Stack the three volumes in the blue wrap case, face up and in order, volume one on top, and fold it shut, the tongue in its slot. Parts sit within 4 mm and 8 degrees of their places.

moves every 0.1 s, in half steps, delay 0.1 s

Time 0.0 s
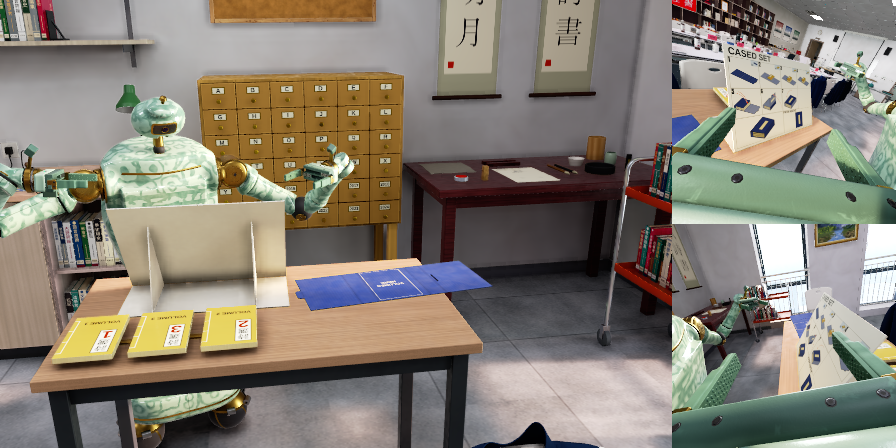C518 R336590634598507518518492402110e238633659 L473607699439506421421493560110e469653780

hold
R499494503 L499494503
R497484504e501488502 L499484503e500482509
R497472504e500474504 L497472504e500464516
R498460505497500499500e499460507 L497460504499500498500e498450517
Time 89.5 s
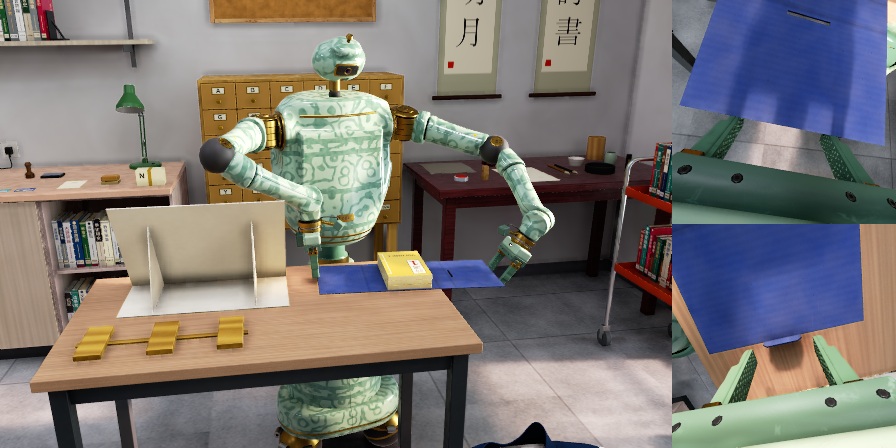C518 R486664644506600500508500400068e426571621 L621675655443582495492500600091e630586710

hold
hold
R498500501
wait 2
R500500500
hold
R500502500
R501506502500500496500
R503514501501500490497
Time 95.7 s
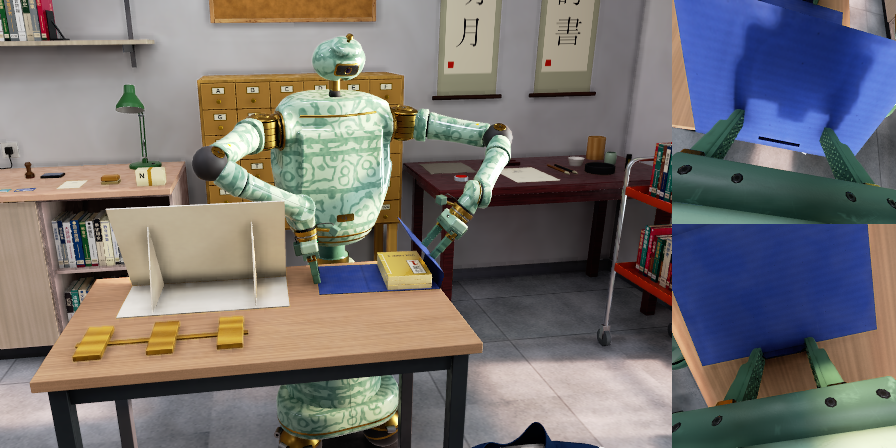C518 R487670645517598501509500400049e420576623 L569650651436576494491500600091e633577714

L470520498500500504500
L481516499501500502500
L493510499
L498504501
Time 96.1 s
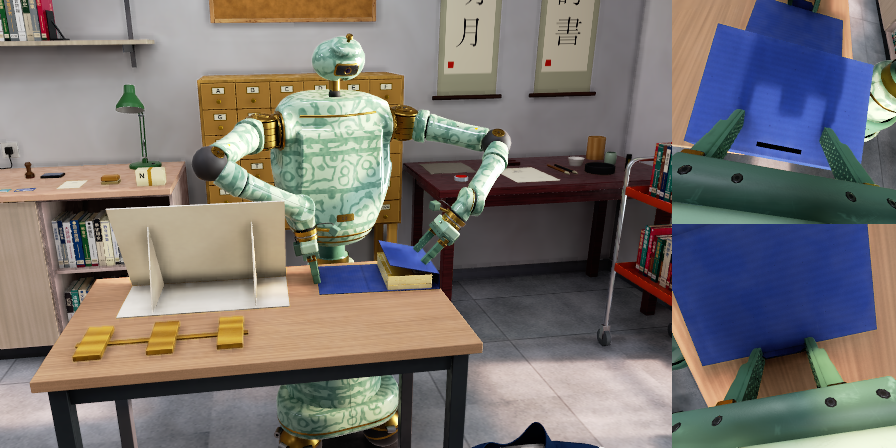C518 R487670645517598501509500400049e420576623 L564654651433574493491501600091e631581711

hold
hold
R503484501499500510500 L503502501
R504464500499500519500 L504502503
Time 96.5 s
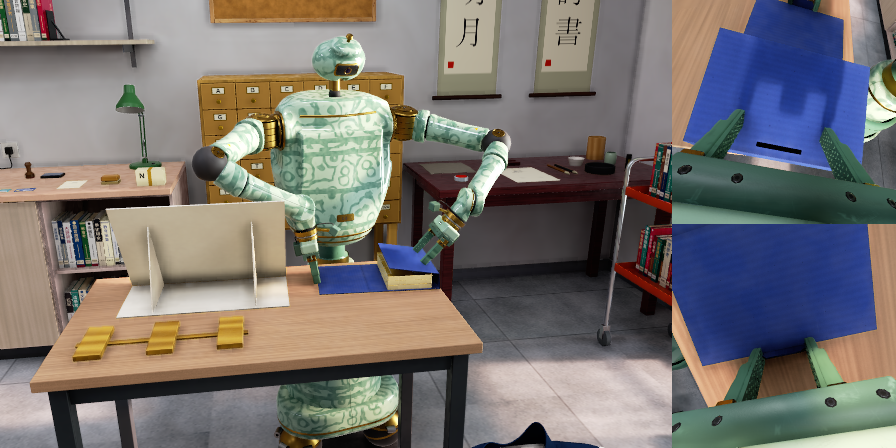C518 R487669645515599501508500400049e422575622 L564654651434574493491501600091e631581711

R509446500497500529500 L505504502
R512436500497500536500 L505504502
R517428502496500539500
R524424503496500539500
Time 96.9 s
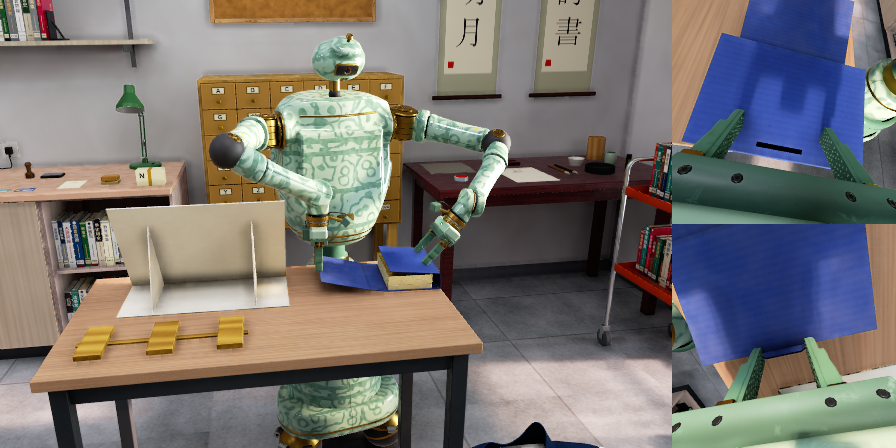C518 R490656644491600500508500400049e438564619 L565655651433574493491501600091e631581712

R533424502496500539500 L501500502
R541426505496500539500
R549430505496498539500
R554434507495498537500
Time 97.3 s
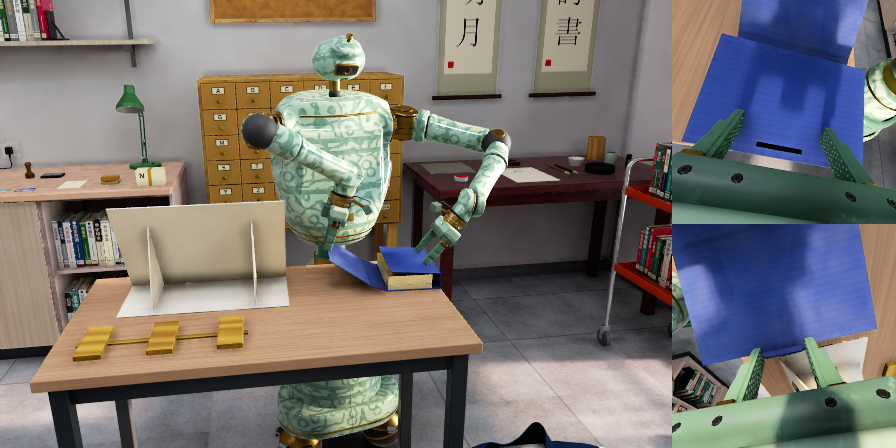C518 R496642645467594498508500400049e454555620 L565655651434574493491501600091e632581712

R554444507496500534500
R547458506496500530500
R505496502497498511500
R461536496499498489496
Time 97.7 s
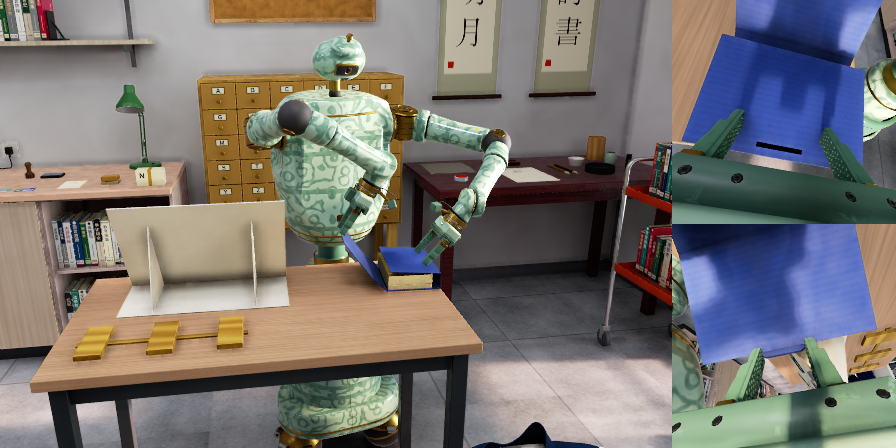C518 R506632646446584496508500400049e476548628 L565655651434574493491501600091e632581712

R434564493500500475509
R434574493503500471520
R449568498503500469500
R463560500504500466500
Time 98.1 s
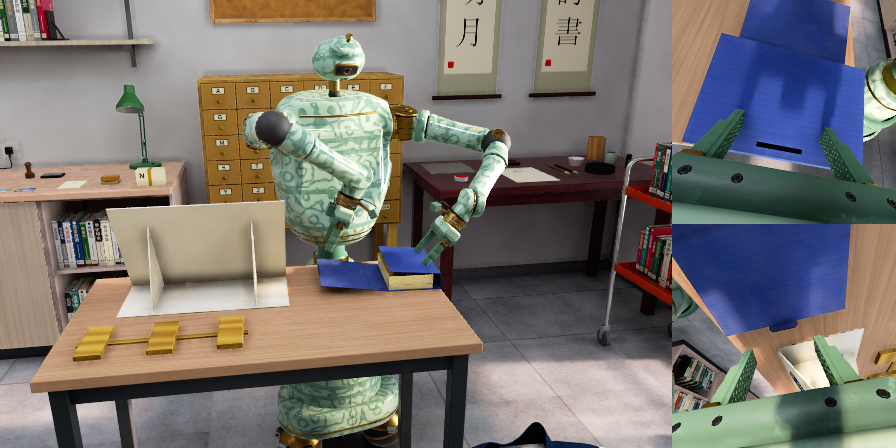C518 R493647645465594497509500400069e458556620 L565655651434574493491501600091e632581712

R477548499504500466500
R481542499502500467500
R483532498501502465500
R481526499503502464505
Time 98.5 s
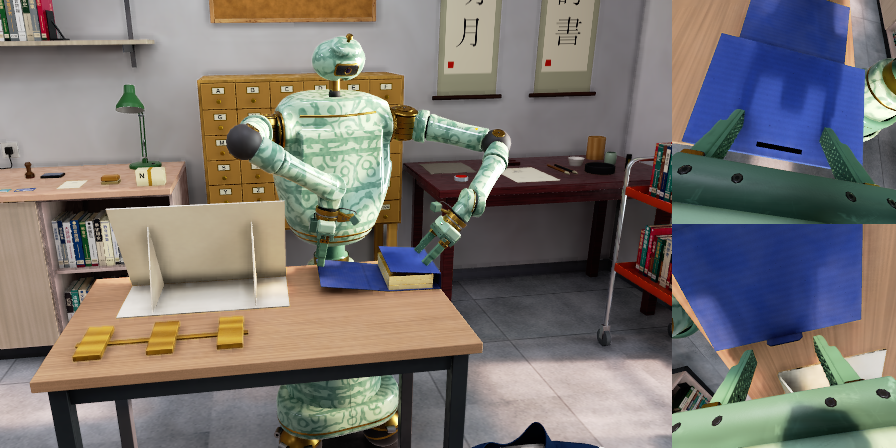C518 R488657644489599499508500400069e439563619 L565655651433574493491501600091e632581712

R478518498502500462500
R477514499502500462500
R479510500502500467500e394530535
R484508500502500474500e413532536
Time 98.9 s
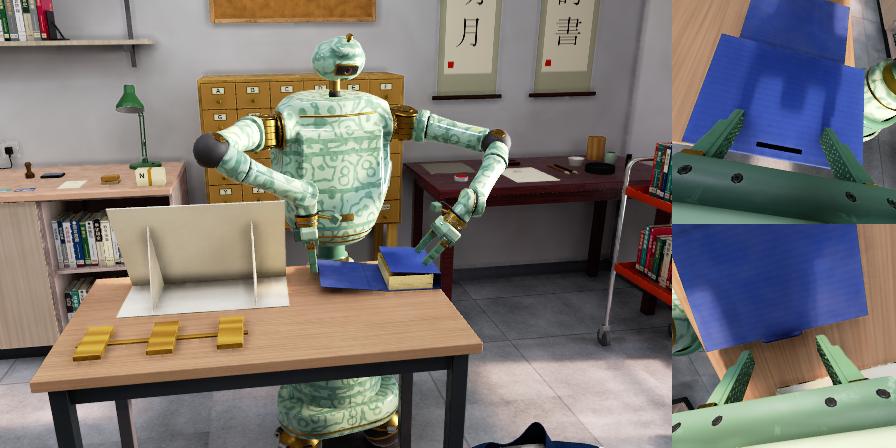C518 R484660644512599501508500400074e422567622 L565655651434574493491501600091e632581712

R490504499e449522523
R497500499500500496500
R500500500
hold
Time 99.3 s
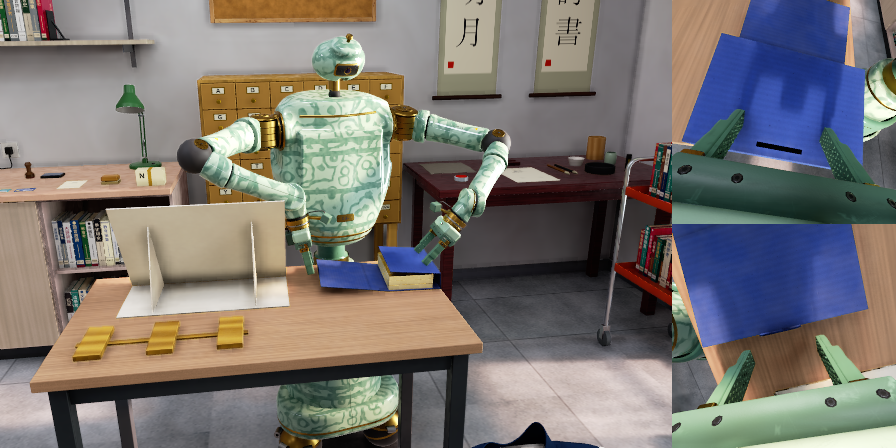C518 R483661644521598501509499400074e410572627 L565655651434574493491501600091e632581712

hold
R503508501501500497500
R507518501502500495500
R509528500502498492500
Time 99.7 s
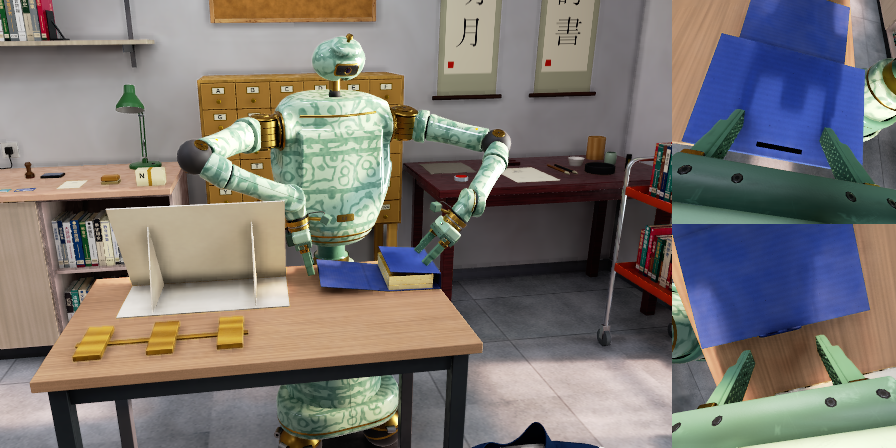C518 R483663644523597502509500400074e409574627 L565655651434574493491501600091e632581712

R513534500501498490500
R514526501501500490500
R517508502501500493500
R514484501
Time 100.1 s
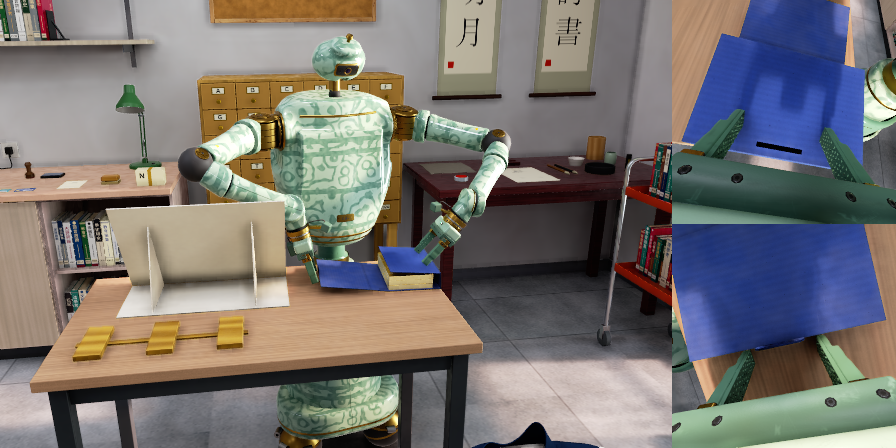C518 R485668644528596503509501400074e410578628 L565655651434574493491501600091e632581712

R514464501
R517450502499500498500
R523442504500500496500e503466494
R530434504501500490500
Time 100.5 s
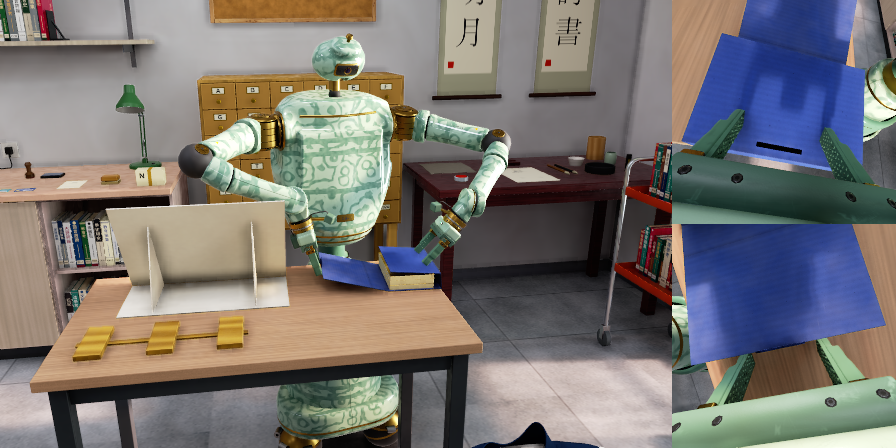C518 R489660644530595503510500400074e410575627 L565655651434574493491501600091e632581712

R539428504501500486500
R549426505501500481500
R556424506502500478500
R570426507504500477500
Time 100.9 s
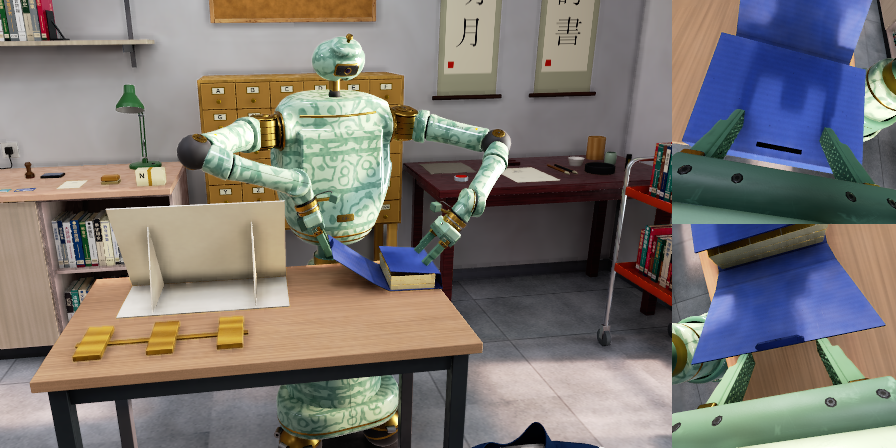C518 R499643645542591504510500400074e410568626 L565655651434574493490501600091e632581712

R582434508503500480500e544484480
R587456509500500496500e582482467
R584478509499500510500e615474464
R571502509497500524500e631474472
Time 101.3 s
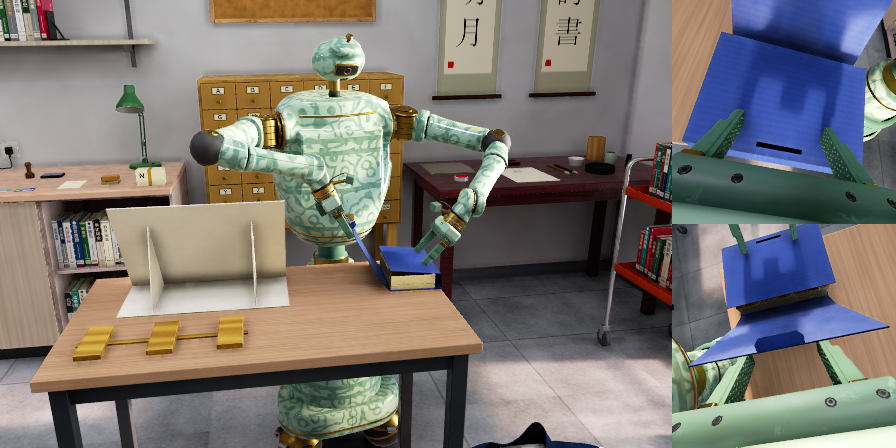C518 R517634647545589505510501401074e426564621 L565655651434574493491501600091e632581712

R554520507496500534500
R541528505496500539500
R536530503496500539500
R531528503496500539500
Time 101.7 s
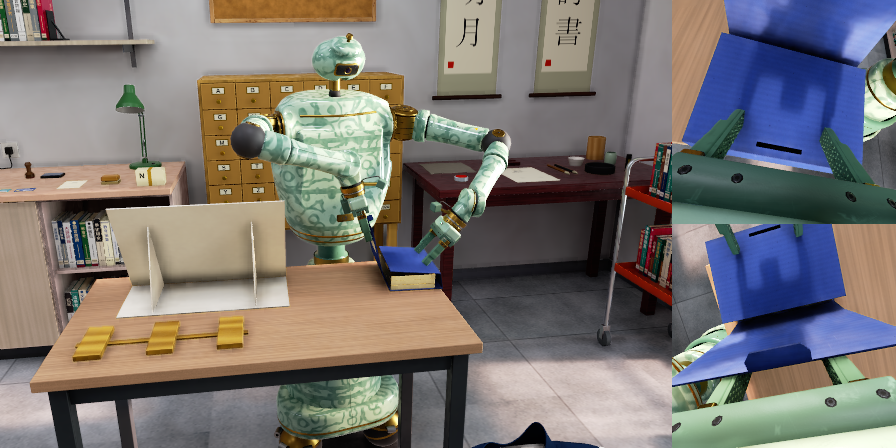C518 R527639648520598503510501400074e453560619 L565655651434574493491500600091e631581712

R527526503496500539500
R515526503496500539500
R501524502495500537500
R486524499496500534500
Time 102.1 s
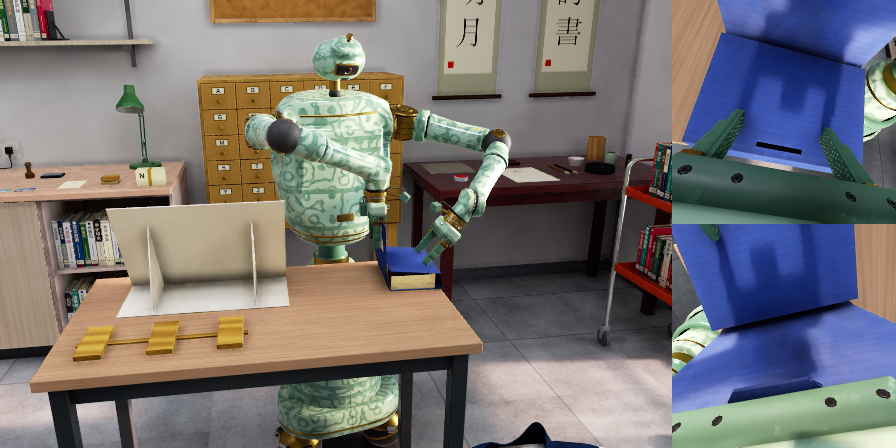C518 R530644648496600501509501400074e469559623 L565655651434574493491501600091e631581712

R477530499497500531500
R479526500498498522500
R484520500500500512500
R491510500498500505500
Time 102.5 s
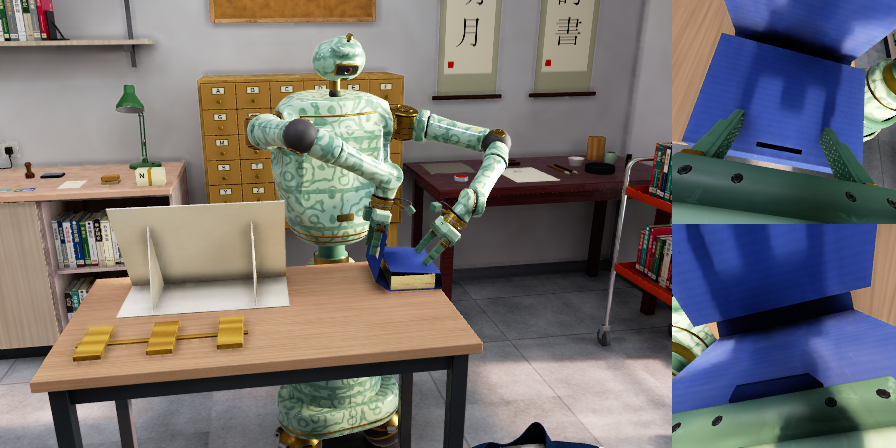C518 R526649648476597499509501400074e480560627 L565655651434574493491501600091e631581712

R496504500
hold
hold
R502500499501500493500 L503500501
R503498501502500483500 L505498502
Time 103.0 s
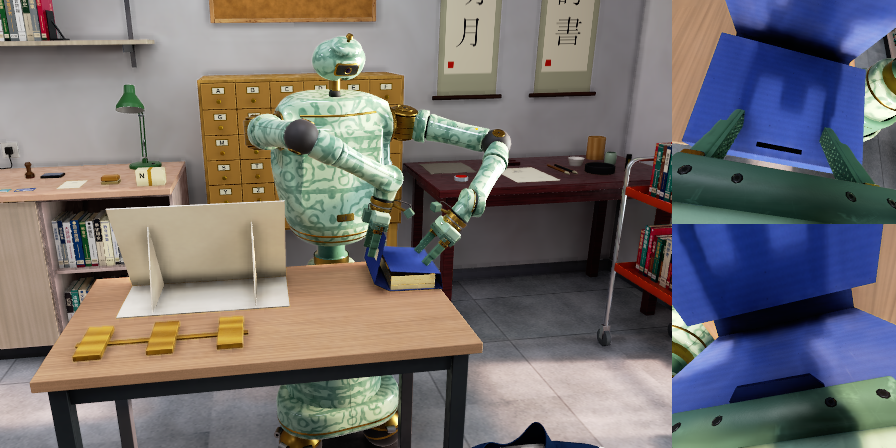C518 R526649648476597498509500400074e480560627 L565655651434574493491501600091e631581712

R504496500503500473500 L507498501
R506494499504500466500 L505500502
R509494500505502463500 L504500500
R510494501504502461500
